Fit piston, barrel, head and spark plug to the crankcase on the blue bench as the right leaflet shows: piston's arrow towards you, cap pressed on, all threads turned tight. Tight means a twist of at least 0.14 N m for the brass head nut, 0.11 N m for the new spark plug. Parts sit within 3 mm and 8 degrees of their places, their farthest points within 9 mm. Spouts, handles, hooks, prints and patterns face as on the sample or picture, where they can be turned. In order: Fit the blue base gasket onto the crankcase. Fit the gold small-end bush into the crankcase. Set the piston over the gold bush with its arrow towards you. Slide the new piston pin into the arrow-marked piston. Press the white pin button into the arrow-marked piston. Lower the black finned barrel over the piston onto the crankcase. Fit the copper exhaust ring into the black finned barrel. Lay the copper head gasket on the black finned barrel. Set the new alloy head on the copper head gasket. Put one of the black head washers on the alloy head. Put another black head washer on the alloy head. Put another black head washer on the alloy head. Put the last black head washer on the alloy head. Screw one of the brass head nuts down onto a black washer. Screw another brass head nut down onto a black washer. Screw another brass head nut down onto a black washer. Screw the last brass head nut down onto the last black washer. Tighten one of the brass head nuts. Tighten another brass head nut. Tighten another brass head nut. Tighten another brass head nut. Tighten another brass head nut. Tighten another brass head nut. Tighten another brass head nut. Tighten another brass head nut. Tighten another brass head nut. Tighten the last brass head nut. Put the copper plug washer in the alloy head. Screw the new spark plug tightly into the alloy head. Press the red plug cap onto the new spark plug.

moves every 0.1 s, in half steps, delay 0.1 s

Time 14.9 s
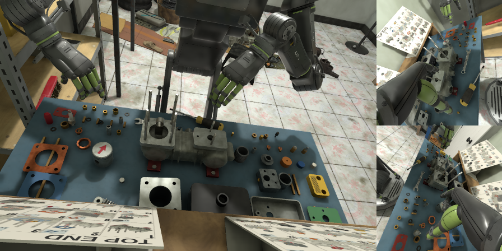C547 R445620382500600500595500468075t515488623i516605624m505552598r489550603l476560605e410585458 L547616391500600500577500564096t515512623i521394624m504394625r487393622l472396602e623613425

Rl500499478
Rm500500498r501500498l500501494
Rr501500498
Rr500500498l501500498
Rr500500497l500500497
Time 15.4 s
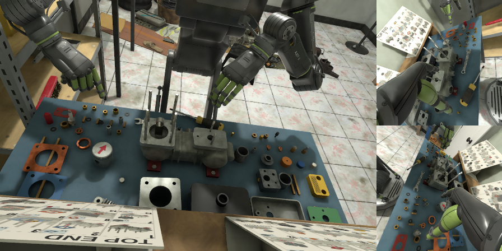C547 R445620382500600500595500468072t515488623i515605624m506544575r490540569l479538562e410585458 L547616391500600500577500564096t515512623i521394624m504394625r487393622l472396602e623613424

Rl500500498
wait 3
R497508484498510502500t500510501i500484501
R493522465496522503500t500512501i500483498
R487534445496534503500t500513500i500486494 L502498502
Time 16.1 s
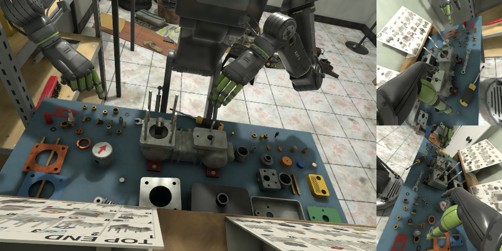C547 R445621380500600500594500465067t515491624i515600625m506544575r490540567l479539560e411585458 L547616391500600500577500564096t515512623i521394624m504394625r487393622l472396602e623613424

R483542432497542505500t500510496i501487483
R483546424495546505500t500511490i501489486
R483548422495546505500t500512484i501490491
R481550422495548507500t501510486
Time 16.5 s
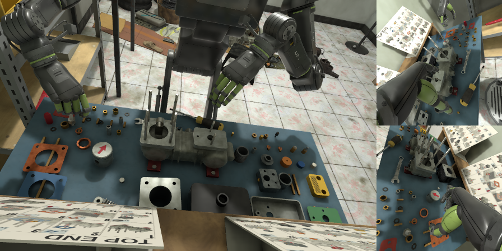C547 R441630365497600498580501439038t515508620i516578610m506544575r490540567l479539560e414591452 L547616391500600500577500564096t515512623i521394624m504394625r487393622l472396602e623613424

R481550422495548507500t501512492i501495500
R483548422493548507500t500503500i501496499m500500499r500501499l500501499
R482548420493548507500t501514497i503484494m500500497r500500497l500501498
R480548420493548505500t500502499i500499500m500499500r499500500l501500500
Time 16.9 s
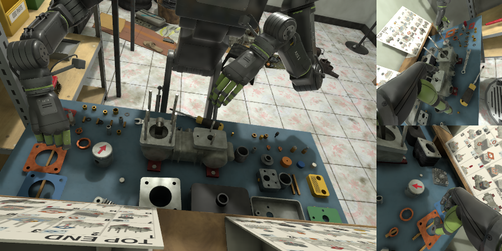C547 R436643345492600498549502413021t516521608i517569607m506544574r490540566l479539559e425600440 L547616391500600500577500564096t515512623i521394624m504394625r487393622l472396602e623613424

R480548420495548505500m500500501r500500501l500500501
R481546424495548507500t500497501
R484542430495544507500
R486536431495534505500
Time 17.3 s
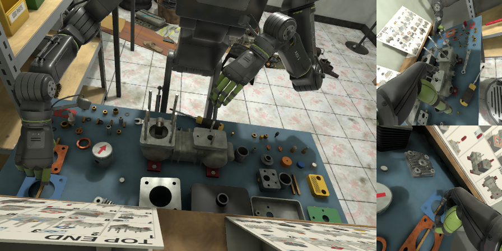C547 R432654328488599499515501401018t517524607i517569607m506544574r490540566l478539560e437604426 L547616391500600500577500564096t515512623i521394624m504394625r487393622l472396602e623613424

R489526435495524505500
R495516442496514503500
R497508452
R499502474
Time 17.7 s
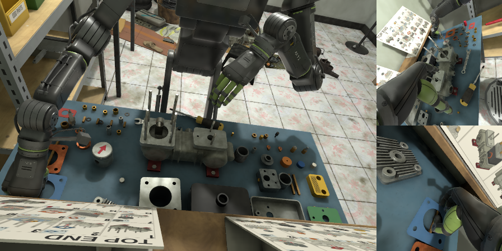C547 R430660315487599499500499400018t517524607i517570607m506544574r490540566l478539560e445601414 L547616391500600500577500564096t515512623i521394624m504394625r487393622l472396602e623613424

hold
hold
hold
hold
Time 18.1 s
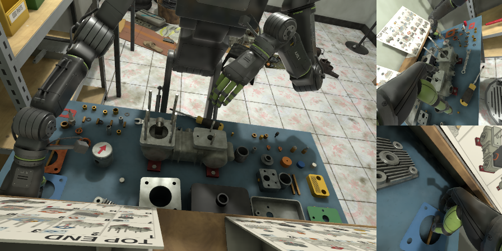C547 R430660311487599499500498400018t517524607i517570607m506544574r490540566l478539560e448598410 L547616391500600500577500564096t515512623i521394624m504394625r487393622l472396602e623613424

R502496502
R503504504500500502500
R504518507502502502500
R504520509
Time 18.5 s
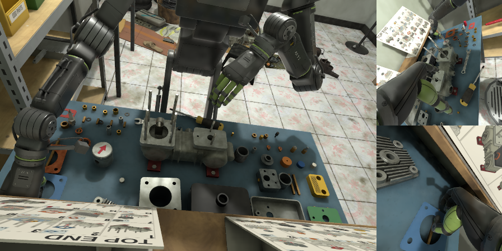C547 R430662312486599499499499400018t517524607i517570607m506544574r490540566l478539560e448598410 L547616391500600500577500564096t515512623i521394624m504394625r487393622l472396602e623613424

R501508506
hold
hold
Rt500499500
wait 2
R501498504t499499500
hold
